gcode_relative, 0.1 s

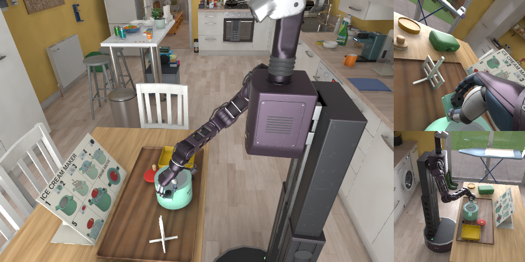R 410 -29 152, -1 0 -100, 76 64 -1, 35, tips 12 15 104, 20 63 105, 5 63 105, -8 34 54, -19 34 49. Base. Camera 164 676 956, 14 -82 -56, -99 -16 -2

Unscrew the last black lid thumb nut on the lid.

G91 G1 X0.2 Y-1.0 Z0.0 A-0.1 B0.0 C-10.4 S35.6
